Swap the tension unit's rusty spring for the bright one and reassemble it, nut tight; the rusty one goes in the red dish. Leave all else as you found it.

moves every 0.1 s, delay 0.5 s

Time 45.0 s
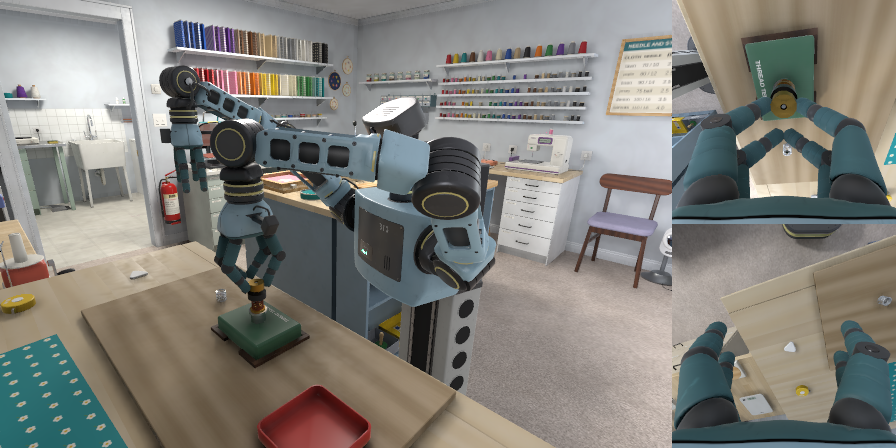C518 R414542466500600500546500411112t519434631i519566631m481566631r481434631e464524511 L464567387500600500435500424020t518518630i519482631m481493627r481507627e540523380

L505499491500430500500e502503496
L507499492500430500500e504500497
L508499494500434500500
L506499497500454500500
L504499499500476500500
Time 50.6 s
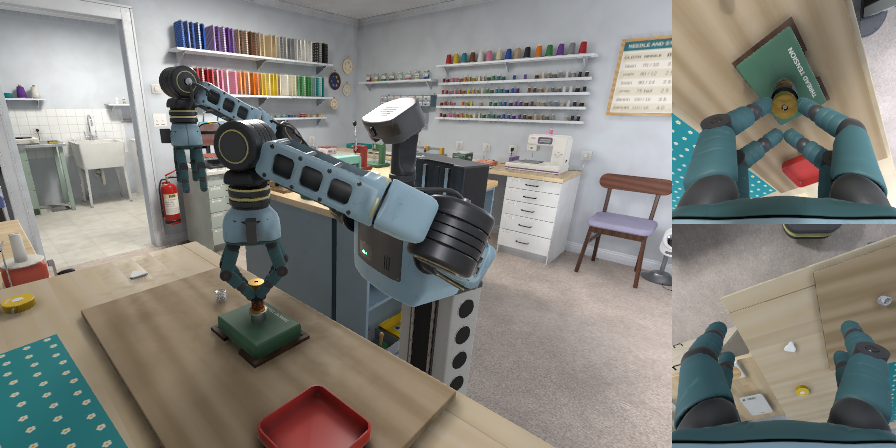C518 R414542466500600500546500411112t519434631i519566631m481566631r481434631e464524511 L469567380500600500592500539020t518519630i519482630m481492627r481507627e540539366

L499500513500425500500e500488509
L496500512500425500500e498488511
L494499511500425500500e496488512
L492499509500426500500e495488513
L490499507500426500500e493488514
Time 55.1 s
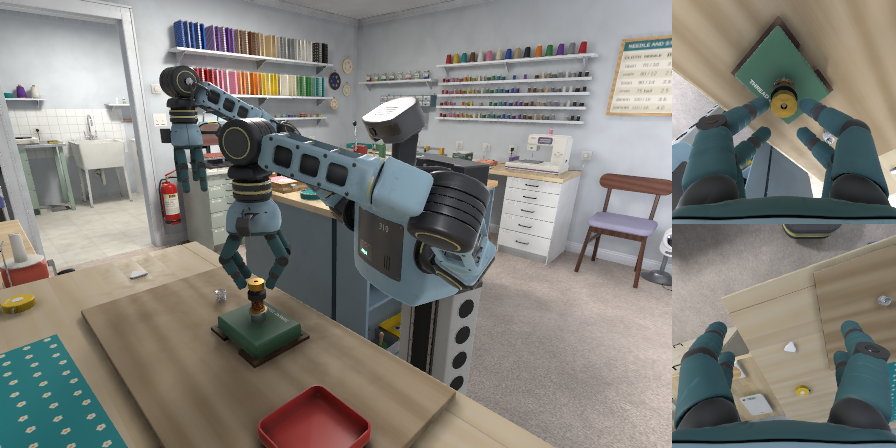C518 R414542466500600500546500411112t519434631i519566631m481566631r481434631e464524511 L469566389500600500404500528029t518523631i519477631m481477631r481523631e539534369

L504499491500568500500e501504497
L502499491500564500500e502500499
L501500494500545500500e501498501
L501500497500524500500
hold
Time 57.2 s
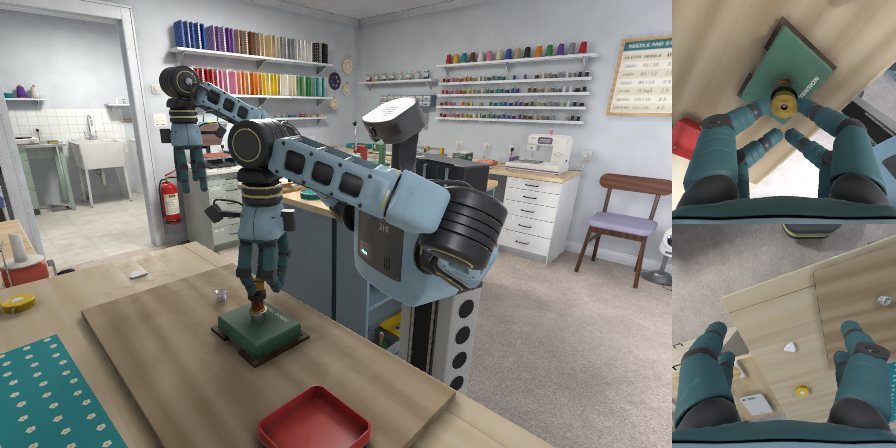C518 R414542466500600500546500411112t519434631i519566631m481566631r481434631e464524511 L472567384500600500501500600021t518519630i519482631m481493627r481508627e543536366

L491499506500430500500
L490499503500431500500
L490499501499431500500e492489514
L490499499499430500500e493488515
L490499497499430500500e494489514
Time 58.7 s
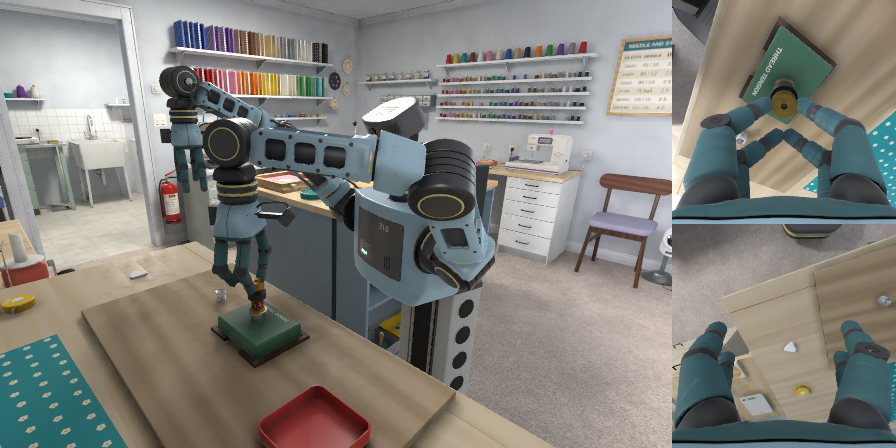C518 R414542466500600500546500411112t519434631i519566631m481566631r481434631e464524511 L463566384500600500510500400021t518519631i519482631m481493627r481507627e538524379

L507497497500454500500
L504496499500476500500
hold
hold
hold
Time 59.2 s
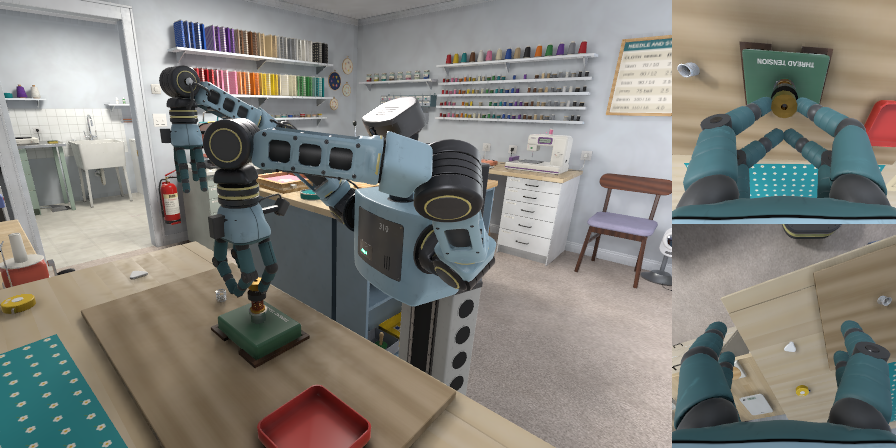C518 R414542466500600500546500411112t519434631i519566631m481566631r481434631e464524511 L466566380500600501590500456021t518519631i519482631m481493627r481507627e541523378

L501492501500501500500
L503485500500503500500
L510486495500508500500
L520493489500515500500
L532504481500524500500
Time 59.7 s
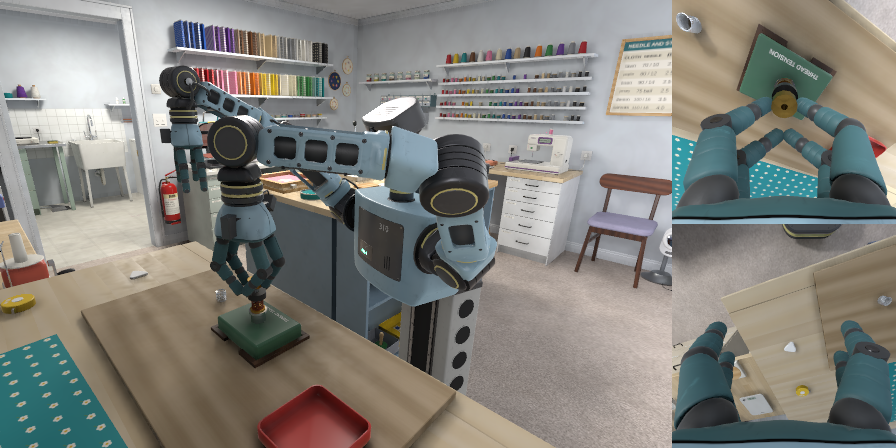C518 R414542466500600500546500411112t519434631i519566631m481566631r481434631e464524511 L466565380500600500595500468021t518519631i519482631m481493627r481507627e542522379

L540513477500530500500e535518469
L543521475500533500500e538525466
L542527476500535500500e537532466
L537535480499535500500e533536469
L530542485499534500500
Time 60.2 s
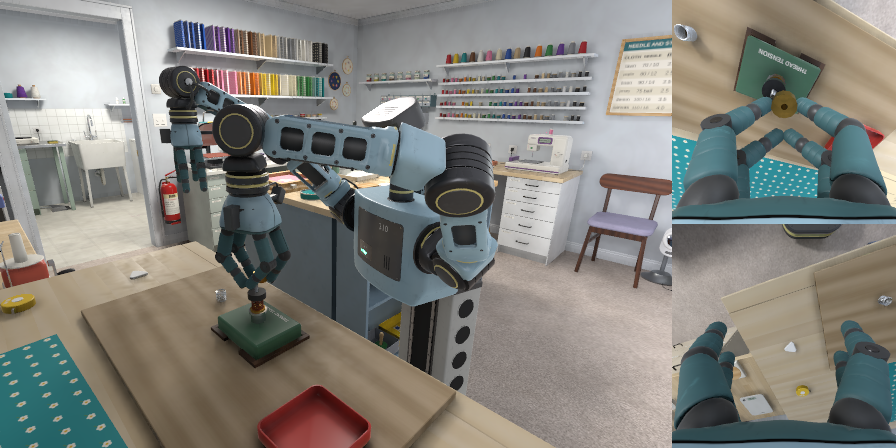C518 R414542466500600500546500411112t519434631i519566631m481566631r481434631e464524511 L473563375500600500586500449021t518519631i519482631m481493627r481507627e547523376

L519543492500527499500
L510539497500519499500
L504529500500510499500
L502519501
L501509502
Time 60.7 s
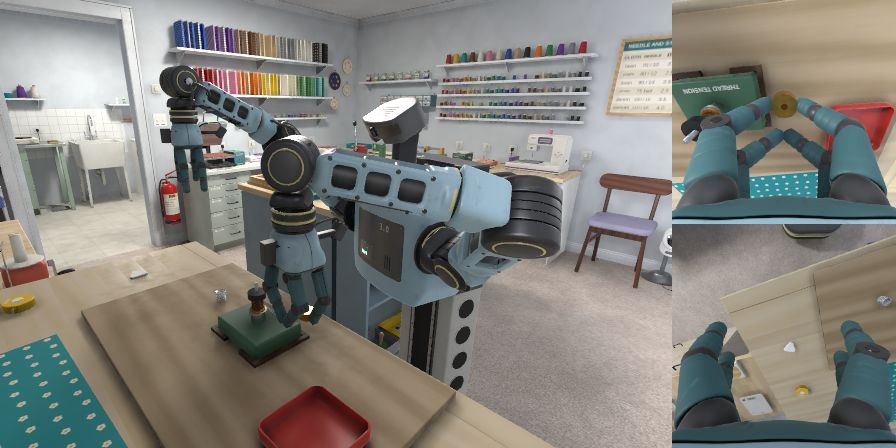C518 R414542466500600500546500411112t519434631i519566631m481566631r481434631e464524511 L489577365499600500550501413021t518519631i519482631m481493627r481507627e563536362

hold
hold
hold
hold
L501499501500502500500t500496499i500507498m500501500r500499500
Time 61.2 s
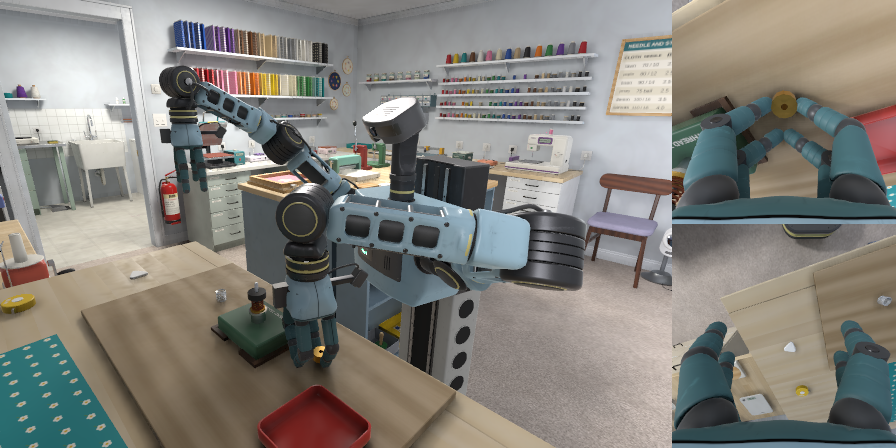C518 R414542466500600500546500411112t519434631i519566631m481566631r481434631e464524511 L490588365500600500539500408021t518518631i519482631m481493627r481507627e566542358

L501499501500503500500t500501500i500501500m500499500r500499500
L501498501t500502500i500498500m500498500r500502500
L500496501t500504500i500496500m500496500r500504500
L500488501t500510500i500489500m500486502r500515502
L499478502m500483503r500517503
L494464506t500505500i500494500m500485503r500516503
L486454510m500490502r500510502
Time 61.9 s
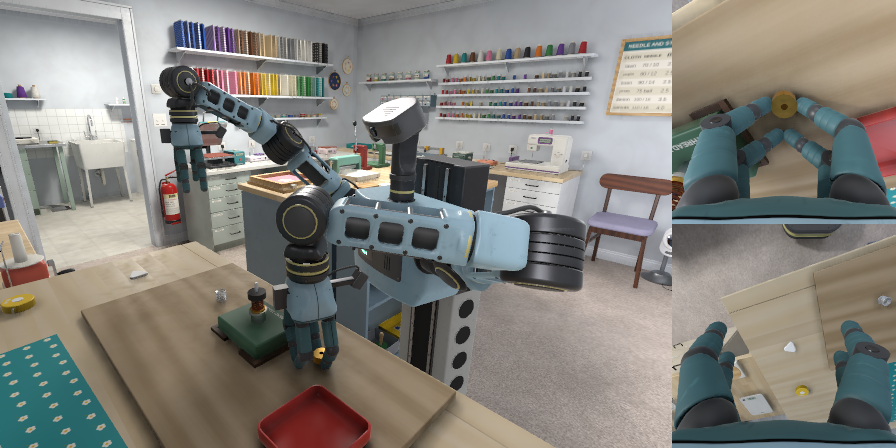C518 R414542466500600500546500411112t519434631i519566631m481566631r481434631e464524511 L490587365500600500537500407024t518520631i519480631m481492628r481507627e566543358

L474453518500499500500m500494501r500506501
L464458524e460471524
L456467530r500502500
L453474532499499501500
L454483531m500499500r500501500
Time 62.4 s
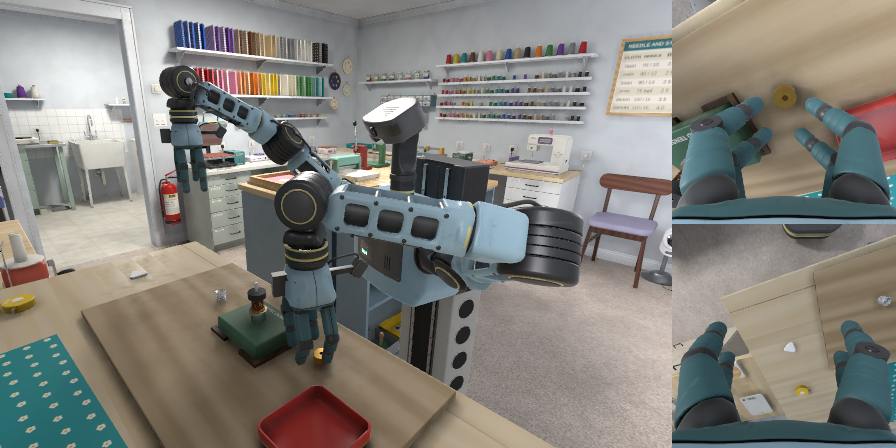C518 R414542466500600500546500411112t519434631i519566631m481566631r481434631e464524511 L488577366500600500536500407042t518529631i519471631m481475631r481525631e563538361

L460491527500499501500
L473507518
L486521510
L496526503
L501523500
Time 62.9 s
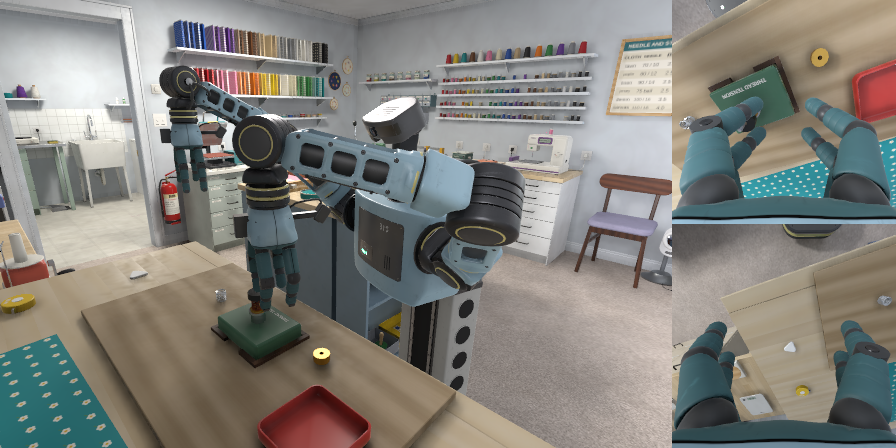C518 R414542466500600500546500411112t519434631i519566631m481566631r481434631e464524511 L472563376501600500538500407042t518529631i519471631m481472631r481528631e544528372

L501515500
hold
hold
hold
hold
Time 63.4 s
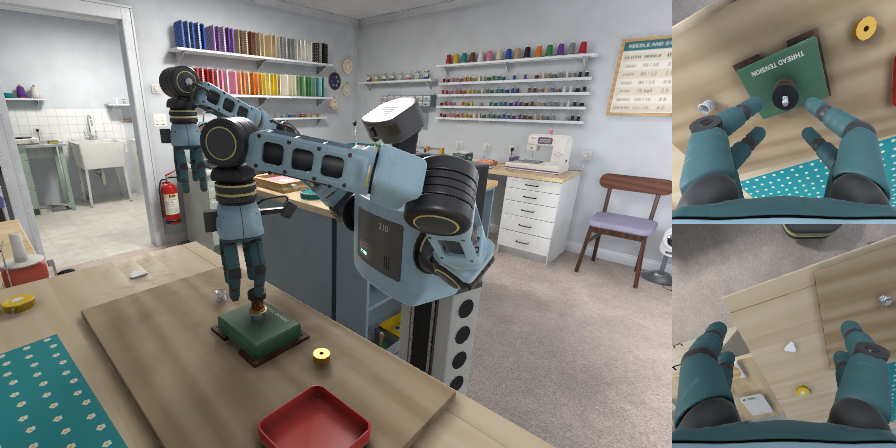C518 R414542466500600500546500411112t519434631i519566631m481566631r481434631e464524511 L463569382500600500538500408042t518529631i519471631m481471631r481529631e538529374

Lt500495500i500505500m500505500r500495500
hold
Lt500495500i500506500m500505500
Lt500495500i500506500m500505500r500495500
Lt500495500i500505500m500505500r500495500
Lt500498500i500501500m500502500r500498500
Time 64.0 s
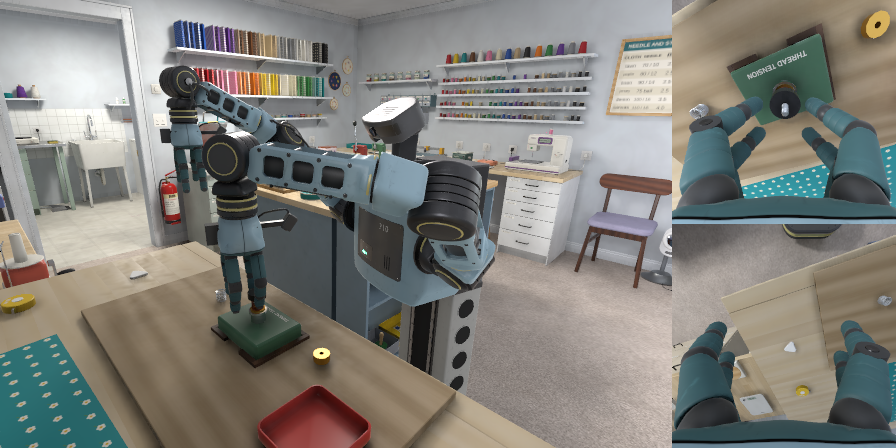C518 R414542466500600500546500411112t519434631i519566631m481566631r481434631e464524511 L463571382500600500538500408041t518529631i519471631m481471631r481529631e538530373

Lt500497499i500506498m500504499r500496499
Lt500494498i500511496m500508497r500492497
L501498501t500492497i500514495m500512496r500489496
L502489501m500509497
L502479501t500491497i500514496m500507498r500493498
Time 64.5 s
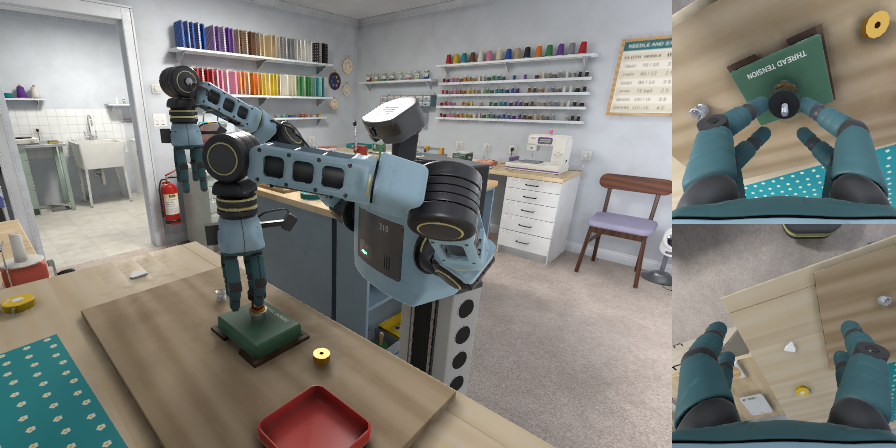C518 R414542466500600500546500411112t519434631i519566631m481566631r481434631e464524511 L463571382500600500538500408027t518521631i519478632m481479631r481521631e538530373

L504473499
L509474496t500492498r500498500
L522485487m500501500
L536499478
L548512471e544508476
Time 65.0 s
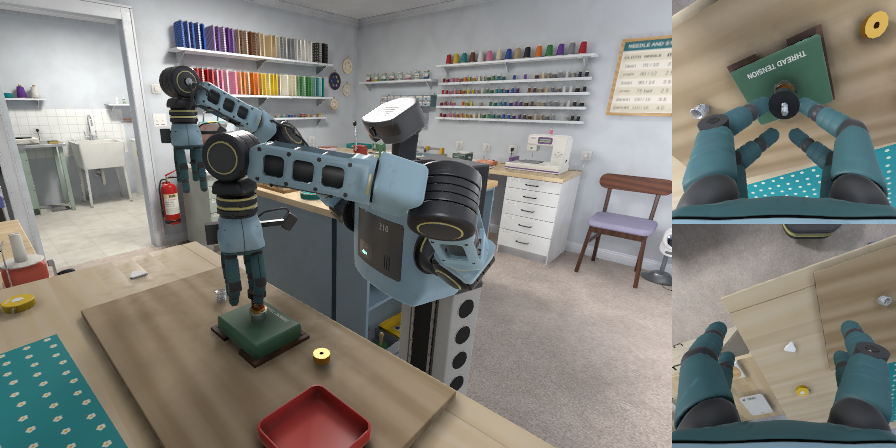C518 R414542466500600500546500411112t519434631i519566631m481566631r481434631e464524511 L463568382500600500538500408024t518520630i519480631m481490627r481510627e538529374

L552520469t500493498i500512496m500498501r500502501
L549529471i500511497m500497501
L543537475t500494498i500510497r500503501
L530543483t500494499m500497501
L518543491
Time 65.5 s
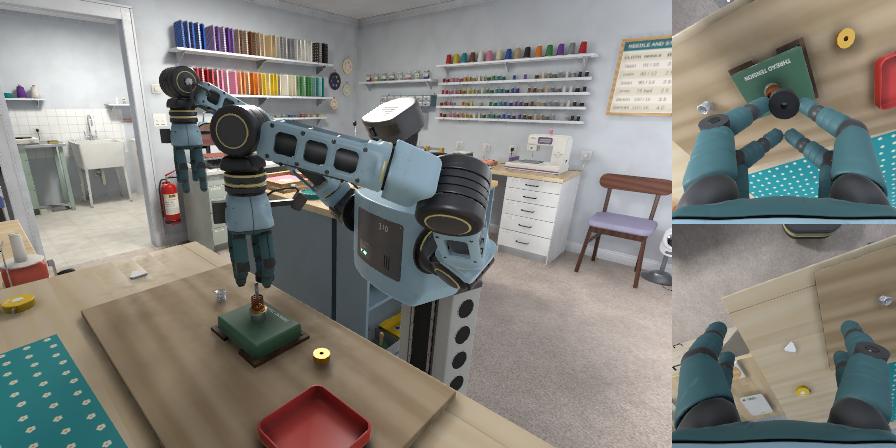C518 R414542466500600500546500411112t519434631i519566631m481566631r481434631e464524511 L471563377500600500538500408024t518520631i519480631m481492627r481509627e548529370

L508533497t500493498i500512496m500501500r500499500
L503522500
Li500511497m500501500r500499500
L501504501t500494498i500510497m500499500r500501500
Lm500498501r500503501
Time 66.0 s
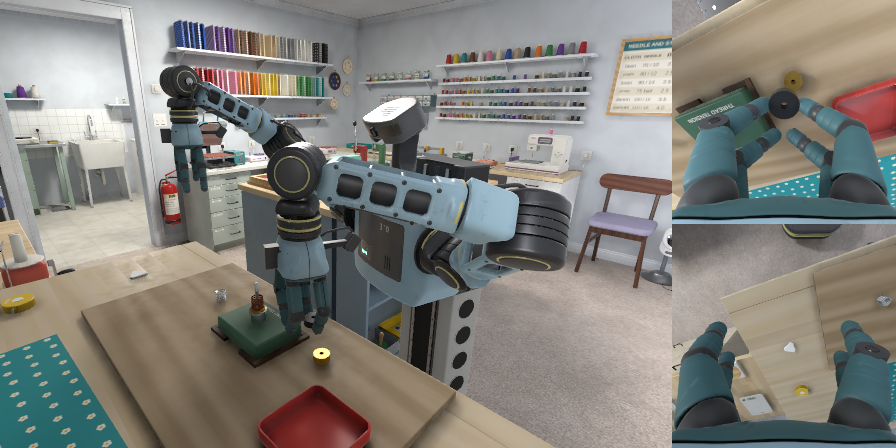C518 R414542466500600500546500411112t519434631i519566631m481566631r481434631e464524511 L489577365499600500538501408025t518521631i519480631m481489628r481511628e565540360

Lt500495499i500509498m500497501
hold
Lt500496499i500508498m500500499r500500499
L500499502500501500500t500498499i500503499m500501499r500499499
L500499502500502500500t500501500i500499500m500500499r500501500
